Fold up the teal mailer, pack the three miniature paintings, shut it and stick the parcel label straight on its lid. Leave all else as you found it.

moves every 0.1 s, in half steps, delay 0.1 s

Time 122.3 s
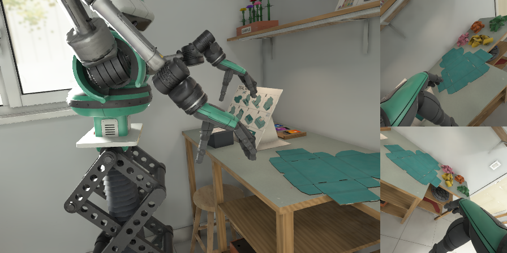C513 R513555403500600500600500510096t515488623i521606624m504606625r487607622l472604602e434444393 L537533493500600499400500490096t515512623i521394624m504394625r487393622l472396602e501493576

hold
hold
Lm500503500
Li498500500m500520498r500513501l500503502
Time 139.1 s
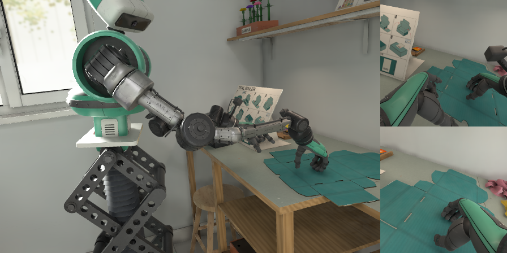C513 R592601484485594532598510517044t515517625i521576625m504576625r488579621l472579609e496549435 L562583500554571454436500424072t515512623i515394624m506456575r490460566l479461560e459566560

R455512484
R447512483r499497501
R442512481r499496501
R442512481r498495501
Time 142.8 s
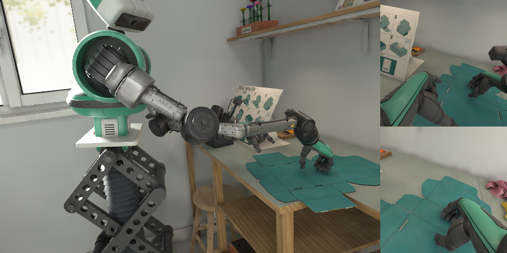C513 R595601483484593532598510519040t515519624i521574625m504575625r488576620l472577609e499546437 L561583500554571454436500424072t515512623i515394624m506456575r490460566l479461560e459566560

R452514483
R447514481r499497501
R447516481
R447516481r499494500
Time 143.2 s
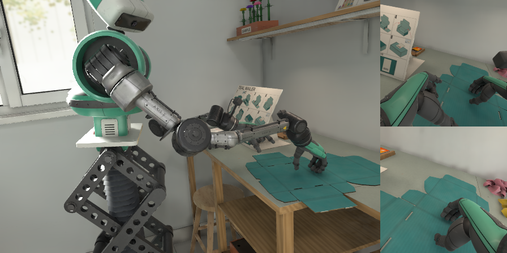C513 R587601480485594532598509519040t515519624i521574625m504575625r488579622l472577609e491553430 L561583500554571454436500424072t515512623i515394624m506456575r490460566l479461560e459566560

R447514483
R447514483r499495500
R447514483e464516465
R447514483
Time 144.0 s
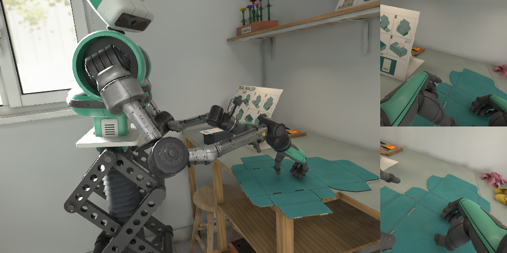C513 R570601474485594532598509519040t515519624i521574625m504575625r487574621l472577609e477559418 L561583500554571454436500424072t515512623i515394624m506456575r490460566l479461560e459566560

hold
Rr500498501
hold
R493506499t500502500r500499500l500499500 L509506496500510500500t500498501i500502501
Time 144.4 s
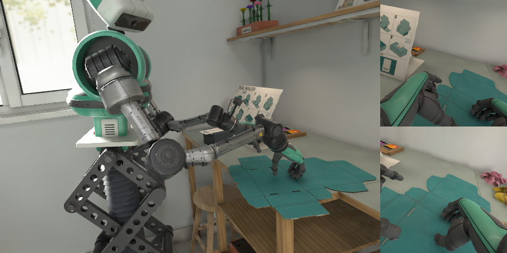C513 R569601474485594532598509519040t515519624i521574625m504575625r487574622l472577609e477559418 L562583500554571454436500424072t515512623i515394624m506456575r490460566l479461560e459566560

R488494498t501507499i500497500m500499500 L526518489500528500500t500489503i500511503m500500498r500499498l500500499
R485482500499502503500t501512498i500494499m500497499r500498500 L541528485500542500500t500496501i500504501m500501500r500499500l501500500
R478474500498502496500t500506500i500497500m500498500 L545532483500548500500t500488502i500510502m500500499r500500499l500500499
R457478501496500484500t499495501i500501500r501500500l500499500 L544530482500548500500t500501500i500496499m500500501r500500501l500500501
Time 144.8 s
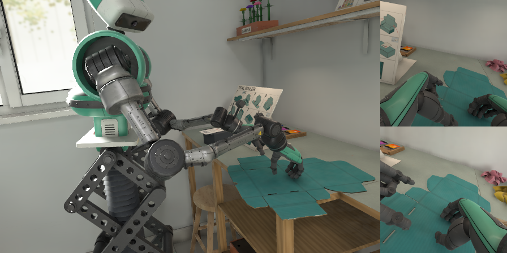C513 R567600474484594531598511519032t516526623i521571625m504573625r487573622l472576609e476560417 L566586497546571446424500435060t515505625i515404627m506456573r490460565l479461559e461565564

R432490502490500472500i500503501m500501501 L544530480500548500500t500496501i499500500l499500500
R411498504487500462500t500495501m500500501 L544530480500550500500t500486502i500509501m500500498r500500498l500500498e565452527
R404500507488502460500 L544530482500550500500t500500499i500497498m501500500r499500500l501500500e575440523
R404502507487500458500i500499500m500499500l501499500 L543530484500546500500t500504498i500494498m500500501r500500501l501500501
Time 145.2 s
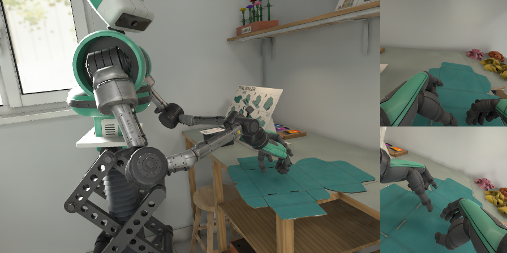C513 R554597474504597525598492518037t515521624i521573626m504573626r488573622l472575609e456563409 L575594492523571433405500467046t515495627i515412628m506456573r490460565l478461558e476555570

R405502507487500458500 L538530487500540500500t500507498i500493498
R405502505487500458500t500501500r500499500 L529528492500528500500t500502500i500501500
R405502505488502460500m500499500l500499500 L517524499t500486501i500515501m500500498r500500498l500500498
R419508503487502464500 L505526502t500499500i500501500m500500499r499500500l500500499
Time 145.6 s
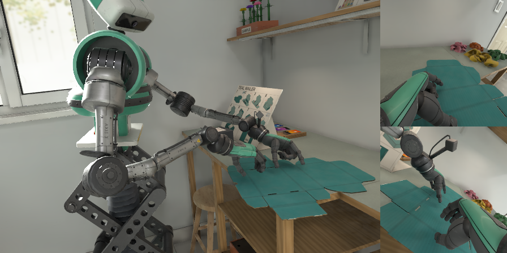C513 R536597475531593517592466520035t515522625i521572625m504572626r488573622l473575609e429563409 L581600489506571430400500491055t515501625i515406626m506456574r490460566l479461560e486545568

R445520503491502473500 L499526503t500488500i500511500m500500498r500500498l500500499
R473532503495500483500 L499528503t500506499i500493499m500500501r500500501l500500501
R492542501498500490500 L500536500t499505499i500495499
R502538499500500496500 L497538499t498500500i499499500m501500500r499500500
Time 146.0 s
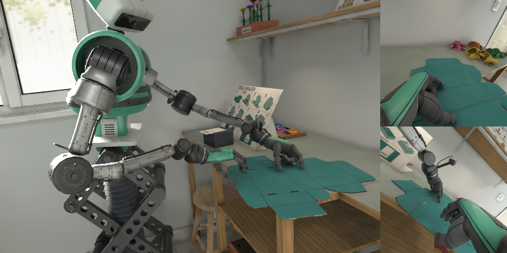C513 R526601476547587512585451522034t515522625i521572625m504571626r488572622l473574609e414561417 L581602490507570429400501491046t518496625i517413626m506456573r490460565l479461559e486545566

L497538497t496497500i498500500m500500497r500500497l501500497
R506508498 Lt495498500i497498500
R506502498500500500500 Lt494499499i496496499m500500497r500500497
Lt494500500i497495499m500500498r500499498l500499499
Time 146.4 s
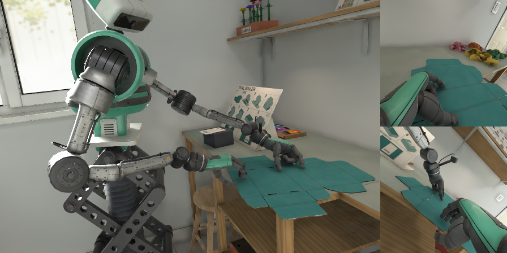C513 R526604476548587512584450522034t515522625i521572625m504571626r488572622l473574609e413562418 L582603490508569428400502491048t521498625i519414627m506456571r490460563l479461557e486545566

Lt494500500i497494499r500499499
Lm500500501r500499500
Lt494501500r500500501l500500501
R506502500 Lr500500502
R510502498 Li497493500m500500501l500501502
Lm500500501
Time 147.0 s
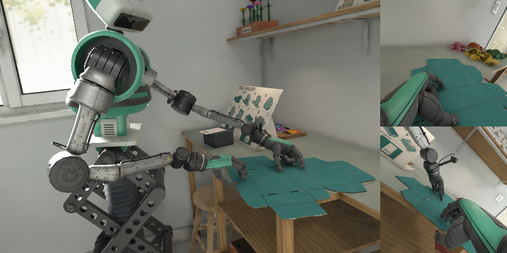C513 R526604476549587512584450522034t515522625i521572625m504571626r488572622l473574609e414562418 L582603490508569429400502491048t521498625i519414626m506456571r490459563l479460557e487545566

Li496493499m500500501
R506504498 Lm500500501r500500501
Lt494502500
Lm500500501
R513502499
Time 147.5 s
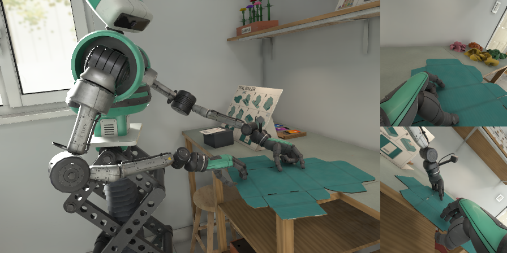C513 R527605476548587512584450522034t515522625i521572625m504571626r488572622l473574609e414562418 L582603490508569428400502491048t521498625i519413626m506456572r490459565l479461558e487545566

R524502501 Ll500500501
R531496502501500502500t500501500i500499500m500499500r500499500l500499500
R529484501500500504500e540506477
R524470501498500510500t500504500i500499500r500495500l500495500
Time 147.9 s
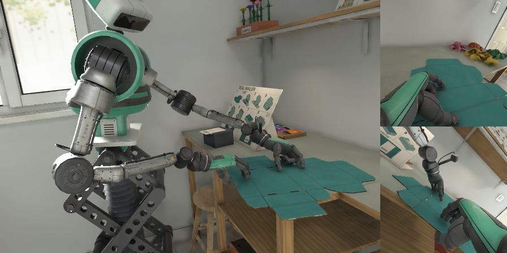C513 R530604476548587512584450522035t515521625i521572625m504571626r488572622l473574609e417563418 L582603490508569429400502491048t522498625i519413626m506456573r490459565l479461558e487545566

R524460501498500516500t500511498i500496499m500498499r499494500l500494500
R528458504496500521500t501518496i500493499m500496499
R535460505495498526500t502526493i500490497m500495498r500498500
R543466504494498526500i500492498
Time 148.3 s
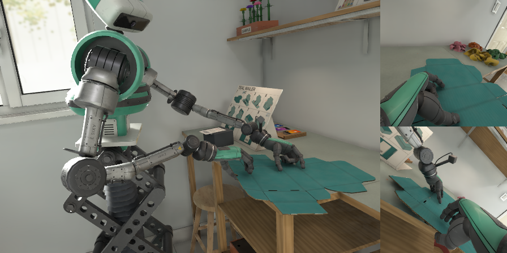C513 R533598477540591510588459522029t515524624i521567625m504569625r487566622l472568610e428564412 L582603490507569428400501491048t524498625i518413626m506456573r490459565l478461559e487545566

R550472505493498525500t502521493i500494498m500497499
R552480505494500518500t500505499i500500501m500500501
R552486505t499498502i500500501m500499501r500497500l500497500
R551492503502500499500t499497502i500503502m500500501
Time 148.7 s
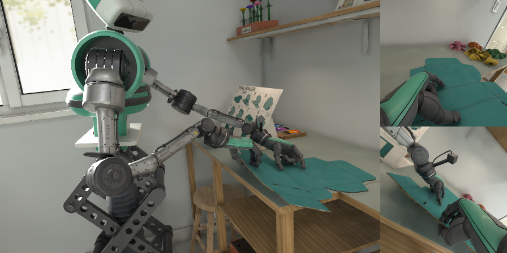C513 R540592477526596506593473524007t517540620i521560623m504565624r488566622l472567610e443566412 L582602490506569428400500491046t527495625i518411626m506456573r490459565l478461559e487544566

R550496501503500492500t499488503i500507502m500502501r500503500l500503500
R553506502504500488500t499492502
R553516502504500483500t499497501
R548522502504500483500t499505500
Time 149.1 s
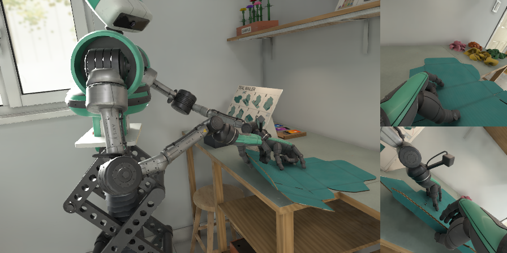C513 R550591478531595508592468524036t515516625i521567625m504567625r488567622l472569610e449567415 L582602490507569428400501491045t528492625i517408626m506456573r490459565l478461559e487545566

R539526499505500485500t500513499
R532522500t500521499
Rt501527498
R512500502498502501500t501505500i500497500m500499500r500495500l500495500
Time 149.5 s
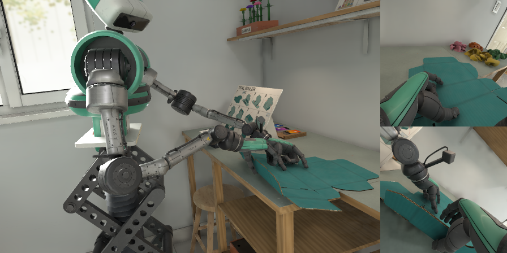C513 R554595478538592510589461523047t514505625i521567626m504567625r488568622l472570610e448567415 L583603490508570429401502490042t528486625i517402625m506456573r490459565l479461559e487545565

R494488500496502510500t502517499i500491498m500495499r500494500l500494500
R477486497499500518500t503527497i500486495m500493497
R465492493505498522500t504537492i500483493m500491496
R462504486512498523500t502521496i500492497m500496498r500499500
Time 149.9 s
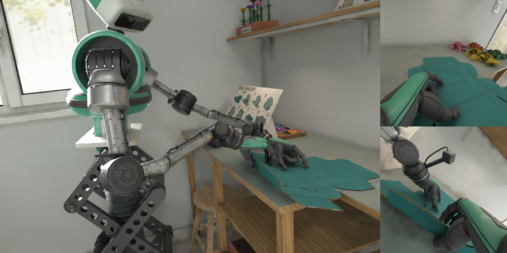C513 R551593478531595510592468523022t515521624i521555622m504561623r488562622l472564610e448566413 L583603490508569428400501490042t529487625i517403625m506456573r490459565l479461559e487545565

R466512481516498524500t502518495i500495498m500497499
R473520483519498520500t500503500i500502502m500501501 Lt486513499
R486526486521498515500t500504499i499498499m500500501e489486468
R494532490522498511500t500503499i499492496m500499500
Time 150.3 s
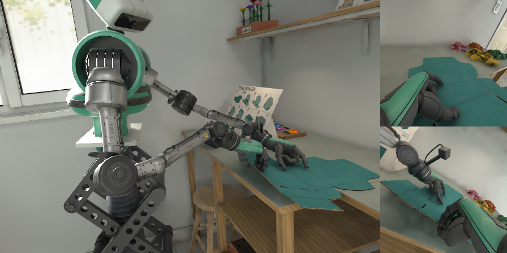C513 R544595475518596519595478521004t517537621i521554622m504558622r488562622l472564610e446564409 L583603490509569429401502490043t528488625i517403625m506456573r490459565l479461559e487545565

R499534492523498508500t501513494i499486495m500492499r500498500l500498500
R500530494518500506500t500512495i499479494m500485498r500493500l500492500
R500518494510500504500t500510496r500487500l500487500
Rt500507497i499484495m501487497r500488500l501488500
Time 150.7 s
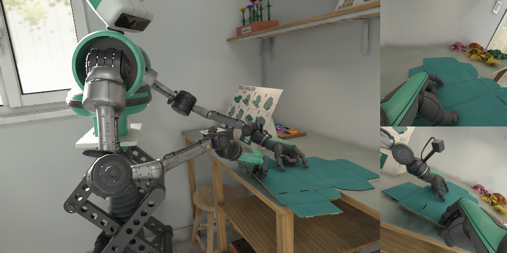C513 R543601475514593534596479519002t517536621i520550624m503554625r488557622l472559610e444562405 L583603490509570429401503490049t524494625i518403625m506456573r490459565l479461558e486546565

Rt499503499i499490497m501493498
R497508497t499499500i498493498m501495499r500497498
R497508497t498495501i497496498m500497499r501496498
R504506494500496504500t499493501i499497499m501498499r501497498
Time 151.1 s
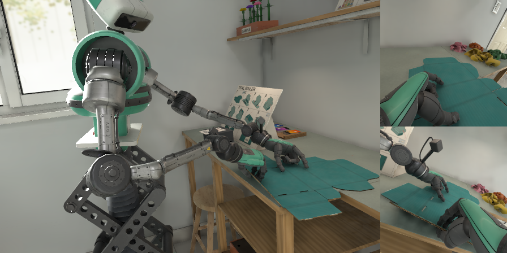C513 R543601475514593535596478519003t516531622i521548625m504552626r487552623l473549610e444562405 L583603489510570429401503490050t524495625i518404625m506456573r490459565l479461558e486546565

R513506490500492504500t499494501i500498499r501498499
R520506485499490503500t500496501i500499500
R524504484499490503500i500501500
Ri500502501
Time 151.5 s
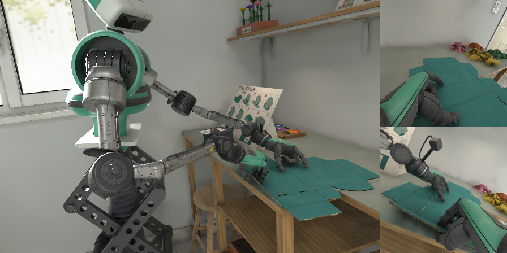C513 R545602473512593535595479523013t516521624i521547625m505550625r488550622l473549610e448560401 L583603489509570429401503490050t524495625i518403625m506456573r490459565l479461558e487546565

R511502495t499501500
hold
Rt500504499i500498499
Rt501517496i499492496m500496498r500499499
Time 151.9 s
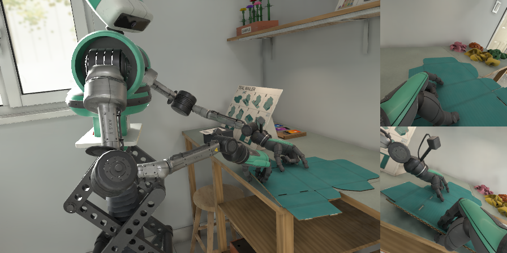C513 R546602472511593535595480525015t516519624i521549625m505550625r488549621l473549610e449559400 L583603489509570429401503490050t524495625i518403625m506456573r490459565l479461559e487546565

Rt502531491i499486493m500493496r500497499
Rt503537486i499484491m500491495r501496498
Rt503529488r501496498
Rt503533486i499482490m501491497
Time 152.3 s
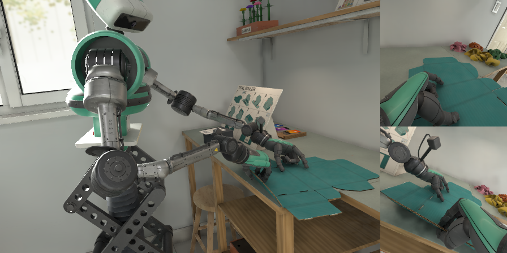C513 R546601472511593535595480525000t516531622i520543622m503545622r489546619l473549610e449559400 L583603489509570429401503490050t524495625i518403625m506456573r490459565l479461559e487546565

hold
Ri498482490
Rm501491495
hold
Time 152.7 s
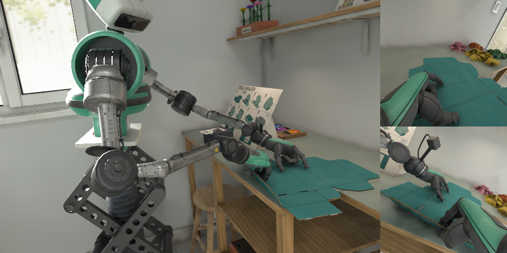C513 R546601472511593535595480525000t517531623i520543623m505544624r489545619l473549610e449559400 L583603489509570429401503490050t524495625i518403625m506456573r490459565l479461559e487546565

hold
L488512498
L489492500
L491474499
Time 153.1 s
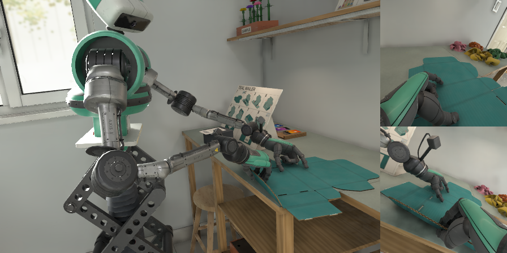C513 R546602472511593535595480525000t516530623i520543623m504544624r489545619l473549610e449559400 L582602489507571430400501490052t520497625i516403625m506456573r490459565l479461559e486546566

R502502499499498503500 L493460503498500505500
R495502498498488501500 L479456517492488516500t499502500i500500501m500500502r500500501l500500501e486498540
R490502496498478501500 L464460539484476530500i500499500
R487502495501472502500 L454466551481468538500m500500501
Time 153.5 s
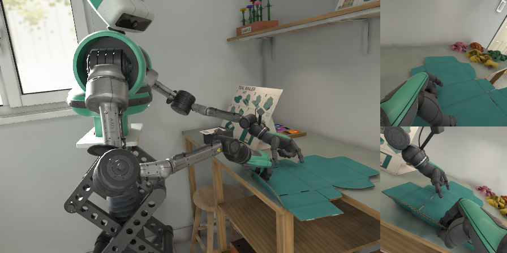C513 R546602471508593535593480532000t517531623i521543623m504544624r489545619l473549610e451557397 L578594493506568427402490483054t515501624i515406626m506456574r490459566l478461559e483546574

R489502494501470502500 L452468552480466541500
R489502494501470502500 L452468550483466542500
R491502493499470503500 L453468550481466543500
R491502493499470503500i497481489m502491494r500501500 L452468552480466541500
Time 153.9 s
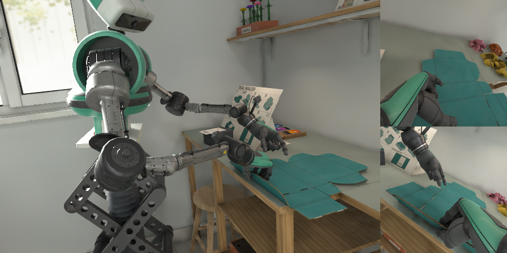C513 R544602470501593536585480549000t517531623i521544623m504543623r489545619l473549610e457549390 L569587503507559420415461464055t515501624i515405625m506456574r490459566l478461560e476548584

R492502492501470502500 L452468552480466541500
R493502494501472502500 L452468550480468541500
R493502494499472503500 L452468550481468543500e474486541
R494502496498470501500 L452468550481468543500
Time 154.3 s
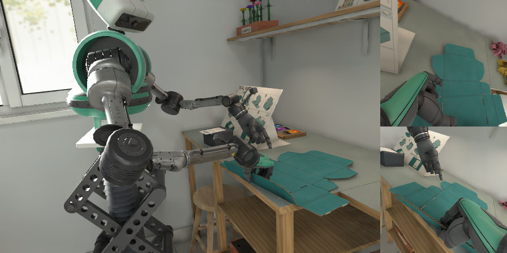C513 R542602468494593536574480564000t517531623i521544623m504543623r489545619l473549610e461545387 L559581513511550414440435454055t515501624i515405625m506456574r490459566l478461560e469547592

R496498495501470502500 L457466548485468541500t500499500i500501500
R501482493511480511500 L475466530496476536500
R507462491519492520500 L501462513507484534500
R512452486525498524500 L517458499515492531500
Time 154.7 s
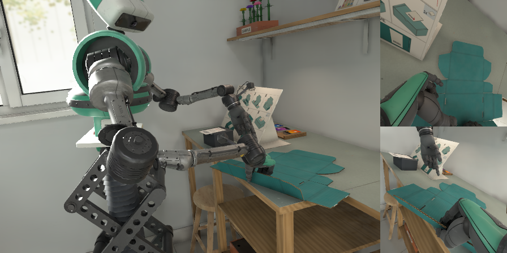C513 R542598467484590540566479572000t517531623i521543623m504543623r489545619l473549610e464545389 L554574520514550415467421448053t515500624i515406625m506456574r490459566l478461560e469544595

R512452486524498522500 L518462497519494529500
R507468491516498517500 L512474497512496519500
R502486499506500508500 L504488500506498508500
hold
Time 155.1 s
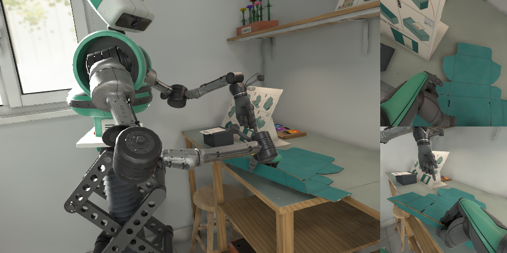C513 R543591466474583550568478570000t517531623i521543623m504543623r489546619l473549610e466545389 L557569519509558419480422441053t515500624i515406625m506456574r490459566l478461560e478540591

Rt501532486m502490494
hold
hold
hold
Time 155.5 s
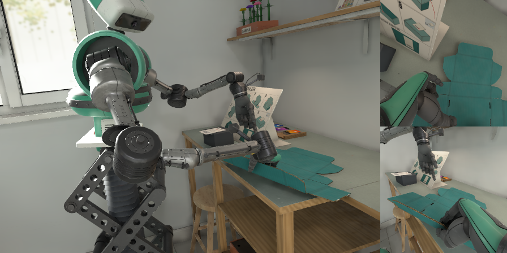C513 R543591466474583550568478570000t517531623i521543623m504543623r489546619l473549610e466545389 L556569520509559420480422441053t515500624i515406625m506456574r490459566l478461560e478540591

R496500500
hold
R496498502
R498498501
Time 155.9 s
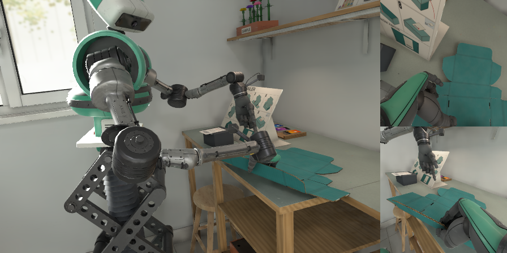C513 R542591466474583550568478570000t517531623i521543623m504543623r489546619l473549610e465545389 L556569520509559420480422441053t515500624i515406625m506456574r490459566l478461560e478540591

hold
hold
R499492498509500501500
R499482498517500499500
R499476498521500498500
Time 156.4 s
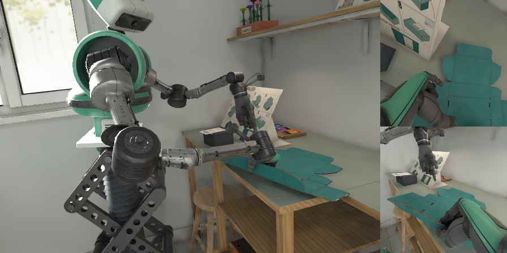C513 R542590466475581553568476569000t517531623i521543623m504543623r489546619l473549610e464546389 L556569520509559419480422441053t515500624i515406625m506456574r490459566l478461560e478540591

R499476498521500498500e489504500
R498478496519500499500e489504500
R500478496519500499500
R499486498513500499500
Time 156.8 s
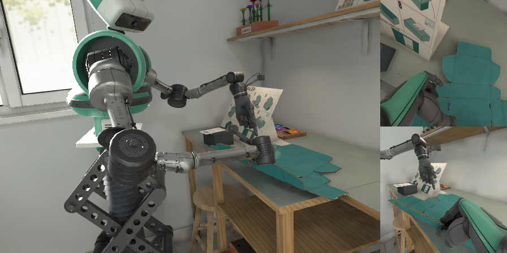C513 R542585466477574563568465565000t517531623i521543623m504543623r489546619l473549610e462547390 L556569520509559420480422441053t515500624i515406625m506456574r490459566l478461560e478540591

hold
hold
hold
hold
hold
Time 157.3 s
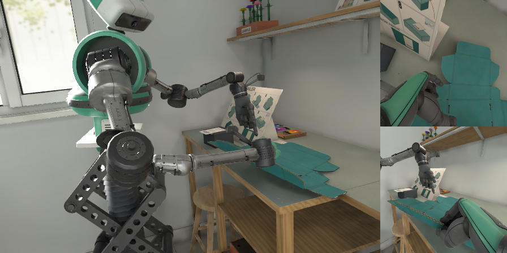C513 R542584466477571566567462564000t517531623i521543623m504543623r489546619l473549610e462548390 L556569520509559420480422441053t515500624i515406625m506456574r490459566l478461560e478540591

R499498503
hold
hold
hold
Rt500532486i497481488 L500528504494498500500
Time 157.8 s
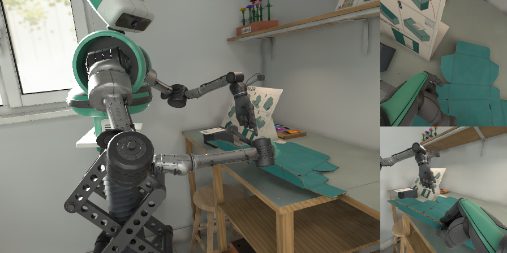C513 R542584466477571566567462564000t517531623i521543623m504543623r489546619l473549610e462548390 L556569520509559420480422441053t515500624i515406625m506456574r490459566l478461560e478540591

L502556510487498501500
R500500500 L502576514483496501500
L503570512484496498500
L506554493487490495500
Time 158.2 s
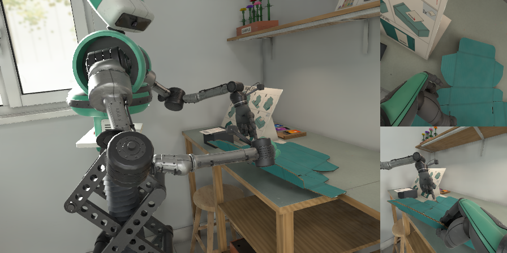C513 R542584466477571566567462564000t517531623i521543623m504543623r489546619l473549610e462548390 L557579521510552415481417447053t515500624i515406625m506456574r490459566l478461560e474543591

L515532472490484491500
L519516457494480490500e501516480
L519508453495480489500
L521504457498482490500
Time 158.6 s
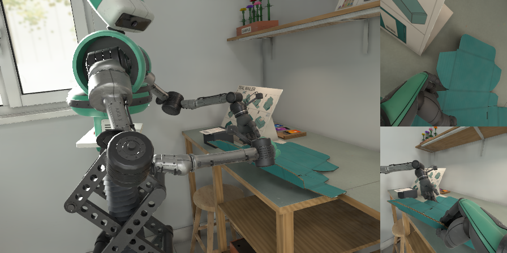C513 R542584466477571566568462564000t517531623i521543623m504543623r489546619l473549610e462548390 L561586515524545414481415451054t515500624i515406625m506456574r490459566l478461560e472548588

L520504459498486490500
R499510503493502499500 L511504474499490487500
R498522505486502497500 L499506487502492484500
R496528506482502494500 L493506494503494481500i501501500
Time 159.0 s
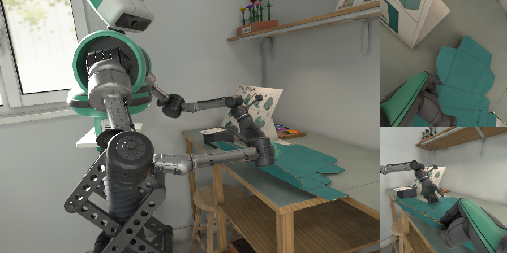C513 R542586466479575563568465564000t517531623i521543623m504542623r489546619l473549610e461547389 L564587509534542416478417449054t515500624i515405625m506456574r490459566l478461560e471551584

R497526508482502494500 L491506495501496482500
R497528508481502495500 L491506495501496482500
R499528507481504495500 L491506493503496481500t500501500i500504501
R499528507481504495500 L490506491503496481500r500501501
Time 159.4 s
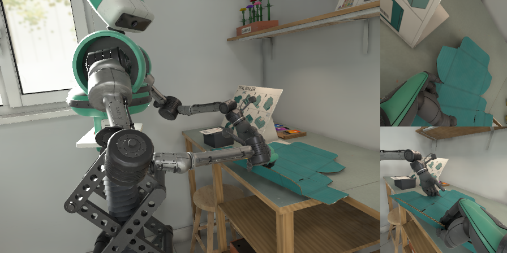C513 R542592467483583553568470567000t516530623i520543623m504542623r489546619l473549610e462546388 L562588509542539418470421447055t515500624i516403625m506456574r490459566l478461560e467554585

R499528507481504495500 L490506491501496482500
R499528507480502493500 L490506491502496484500i499507502r499501500
R497528508482502492500 L490506491501496482500e480510499
R499528509482504494500 L489506489501496482500i499509502
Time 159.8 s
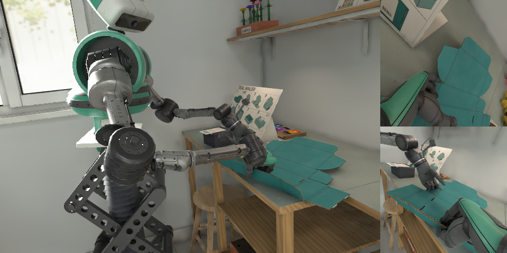C513 R542598467488590543568476570000t516530623i520542623m504542623r489546619l473549610e462545388 L561589508549536420462427444057t515501624i516402625m506456574r490461566l478461560e463556585

R499524509481504495500t500526491i498486492m501493495 L489506489502496484500i499510501r500499500
R496518500482500499500t500509498i499495498m500498499 L492504490500498489500
R490508491486498504500t500500499i500501500m500501500 Li499510501
R492504490t500499499i500502500m500502500r500502500l500502500 Li498508501
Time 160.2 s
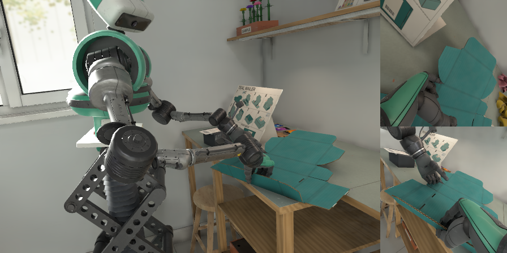C513 R541602467489594533568483571000t516528623i520543623m504543623r489546619l473549610e463543387 L560590507553532421457430442054t515501624i515406625m506457574r490460566l478461560e459558585

Ri501502500m500502500r500503500l500503500 Li499507501
R499502498t500501500i501507502m500503500r500503500l500504500
Rt500498500i501511501m500508501r500508501l500506500 Li500504501
Rt499493501i502525500m500515501r500514502l499516500 Li500503500
